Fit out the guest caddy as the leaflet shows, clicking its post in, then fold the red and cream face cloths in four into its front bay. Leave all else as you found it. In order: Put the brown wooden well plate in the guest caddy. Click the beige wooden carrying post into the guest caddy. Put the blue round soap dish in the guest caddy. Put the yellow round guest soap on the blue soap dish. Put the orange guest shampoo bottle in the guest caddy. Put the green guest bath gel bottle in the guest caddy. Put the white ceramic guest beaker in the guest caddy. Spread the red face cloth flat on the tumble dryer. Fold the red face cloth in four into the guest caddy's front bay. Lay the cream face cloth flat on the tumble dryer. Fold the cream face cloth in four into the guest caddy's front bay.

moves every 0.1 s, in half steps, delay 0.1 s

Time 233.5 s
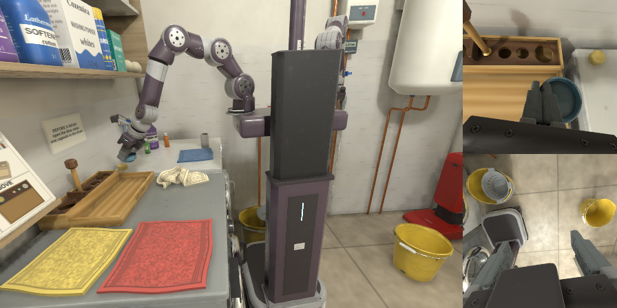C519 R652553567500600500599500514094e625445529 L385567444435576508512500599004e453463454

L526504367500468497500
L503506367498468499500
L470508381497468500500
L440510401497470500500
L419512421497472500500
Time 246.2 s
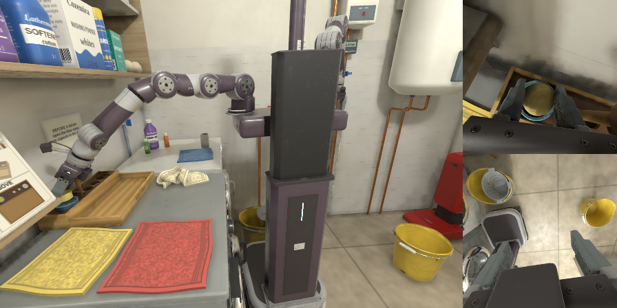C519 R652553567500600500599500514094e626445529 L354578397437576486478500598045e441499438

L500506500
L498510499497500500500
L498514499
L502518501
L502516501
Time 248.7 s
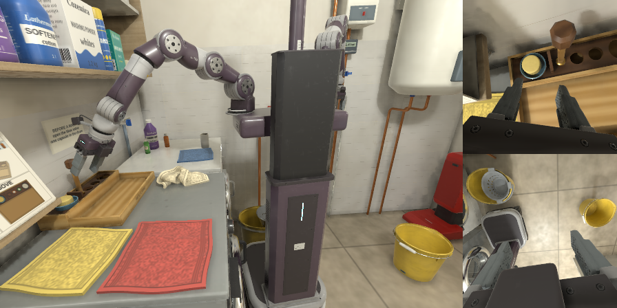C519 R652553567500600500599500514094e625445529 L377562406444583493533530590053e449470440

L560466543472558484500
L554468551472558484500
L548472559471558485500
L543474563471558485500
L537474566471558485500
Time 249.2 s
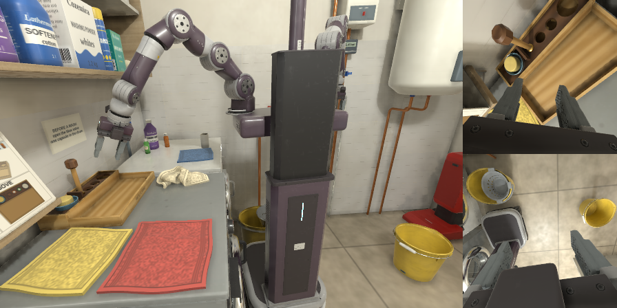C519 R652553567500600500599500514094e625445529 L391553420454589496577543547053e458452449

L532474570473560487500
L528476572473560487500
L525478572473560487500
L523480573471560488500
L520480573473560489500
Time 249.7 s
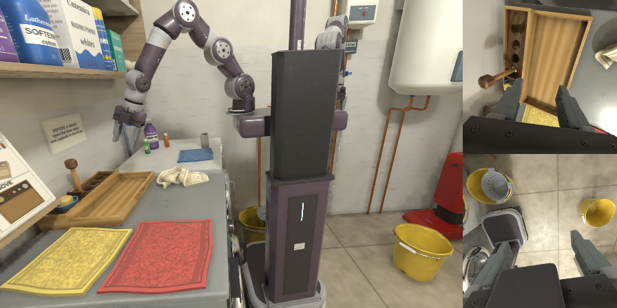C519 R652553567500600500599500514094e625445529 L399548438462592494592538490053e462443461

L516480575473560489503
L513480575473560489500
L513482575471560488500
L511484574473560489500
L509482577473562489500
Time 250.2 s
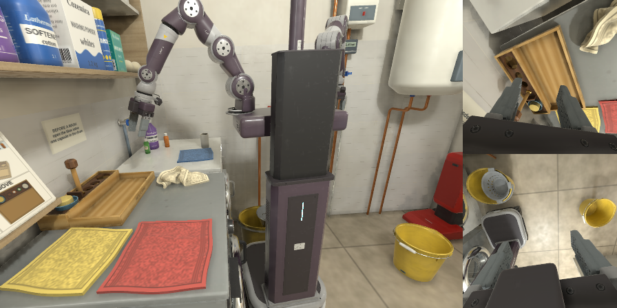C519 R652553567500600500599500514094e625445529 L402544455466594490578522441056e465439471

L509484577473560489500
L509484574472558491500
L508486572473558492500
L507486573474558491500
L507488573474558491500
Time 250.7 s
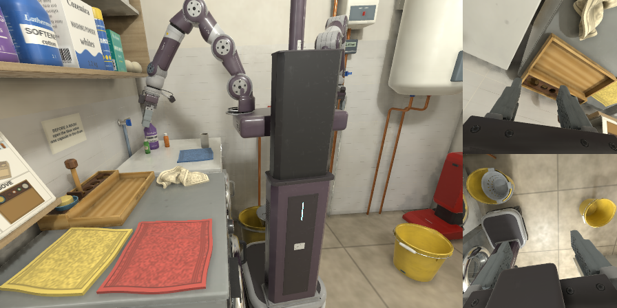C519 R652553567500600500599500514094e625445529 L404539477467593483531494405056e470435484

L505488572473558492500
L505490572473558492500
L506492575472560491500
L503496575470560493500
L501498574472558494500
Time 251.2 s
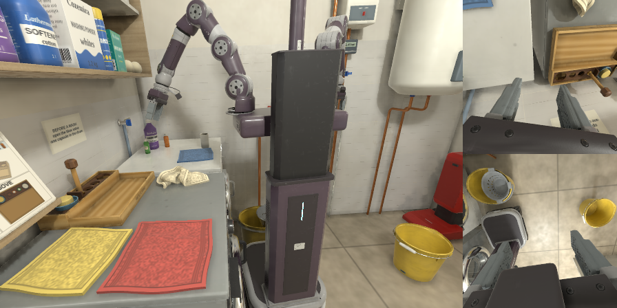C519 R652553567500600500599500514094e625445529 L405537496463590477479468408056e471436494

L501500574472558494500
L501502574470558493500
L501506574469558494500
L497508576471558495500
L497512573471556495500
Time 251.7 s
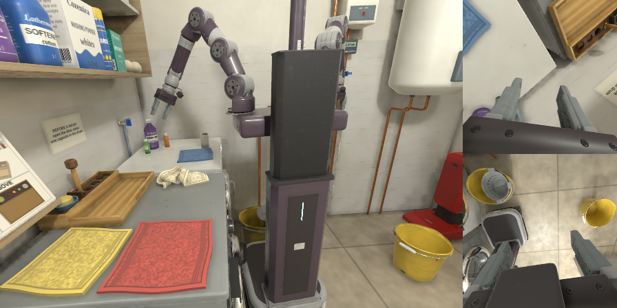C519 R652553567500600500599500514094e625445529 L405538514456586474439450438056e471438504

L497514573470558497500
L496516575470558497500
L494518574467558497500
L493520572468556499500
L494522571467556500500
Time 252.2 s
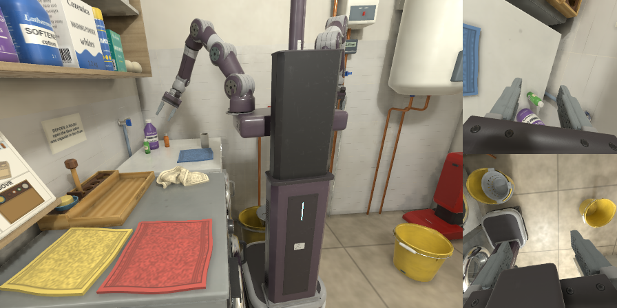C519 R652553567500600500599500514094e625445529 L403543536445579474418443498056e469447519

L494526571467556500500
L492528570467556500500
L489530570468556503500
L489532570468556503500
L491536568466556505500
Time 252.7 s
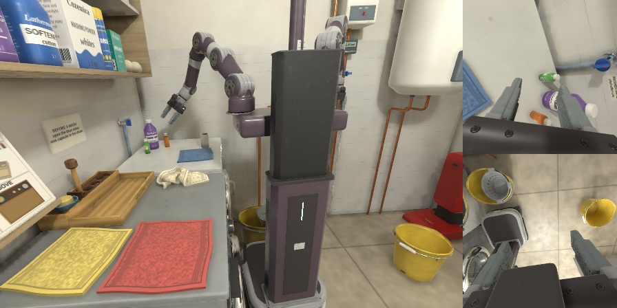C519 R652553567500600500599500514094e625445529 L400550555433572481432451555056e468457531

L489538567466556505500
L487540566465556506500
L487540566467556507500
L489540564466554509500
L489542567467556510500
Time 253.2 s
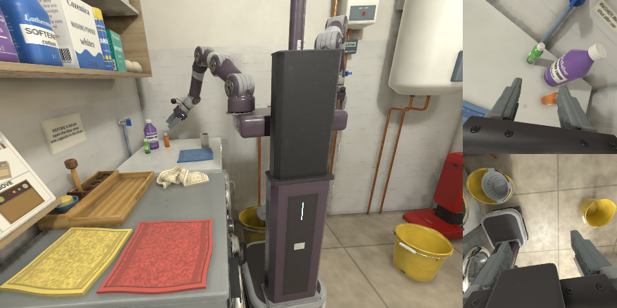C519 R652553567500600500599500514094e625445529 L397561573424564494471474592056e467471541

L490540566467554510500
L490538563469552511500
L492530550476542512500
L495522534484530508500
L496508515492516504500
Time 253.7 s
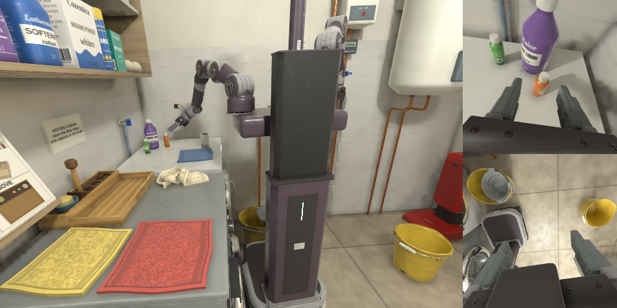C519 R652553568500600500599500514094e625445529 L395570588419558509511499599056e466484546

L498500503
hold
hold
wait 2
L501498496
L500498493
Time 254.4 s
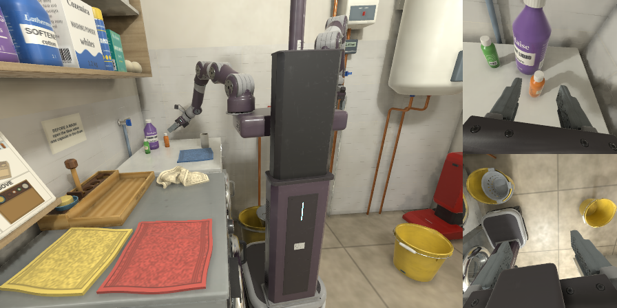C519 R652553567500600500599500514094e625445529 L394571588419558511513500599056e466484546

hold
L500498497
hold
hold
L490510500
L479524501
